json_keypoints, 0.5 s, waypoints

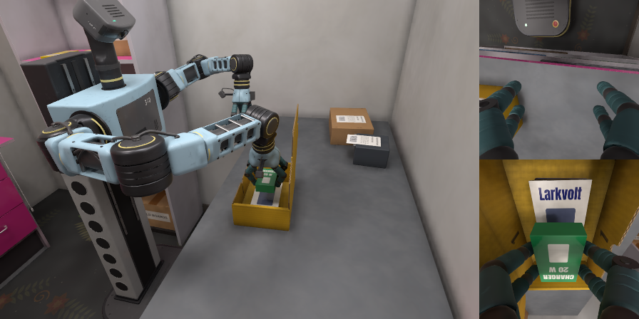R 494 1 868, -1 30 -95, -100 -2 0, 50, tips 18 -34 131, 19 33 131, -19 32 131, -19 -34 131. L 351 288 916, 1 -20 -98, 0 98 -20, 97, tips 19 57 131, 19 -57 131, -19 -57 131, -19 57 131. Base. Camera 621 -690 1342, -25 83 -50, 97 25 -7
{"right": {"points": [494.5, -35.9, 982.4, 528.9, 1.1, 868.1, 458.8, 0.1, 868.1], "thumb": [18.2, -33.6, 130.7], "index": [18.6, 32.6, 130.8], "middle": [-18.6, 31.9, 130.9], "ring": [-18.6, -33.8, 130.9]}, "left": {"points": [350.3, 312.3, 1033.5, 351.3, 345.5, 904.1, 351.0, 230.8, 927.7], "thumb": [18.6, 56.7, 131.1], "index": [18.6, -56.6, 131.0], "middle": [-18.6, -56.8, 130.8], "ring": [-18.6, 57.0, 131.1]}, "base": [0.0, 0.0, 0.000]}

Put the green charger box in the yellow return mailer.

{"right": {"points": [494.5, -36.0, 939.7, 521.7, 1.0, 825.5, 466.5, 0.2, 825.4], "thumb": [18.2, -27.9, 130.0], "index": [18.6, 24.0, 129.7], "middle": [-18.6, 17.2, 128.0], "ring": [-18.6, -20.9, 128.8]}, "left": {"points": [350.5, 312.4, 1033.3, 351.5, 345.6, 904.0, 351.1, 230.9, 927.5], "thumb": [18.6, 56.6, 131.1], "index": [18.6, -56.5, 131.0], "middle": [-18.6, -56.7, 130.8], "ring": [-18.6, 57.4, 130.9]}}
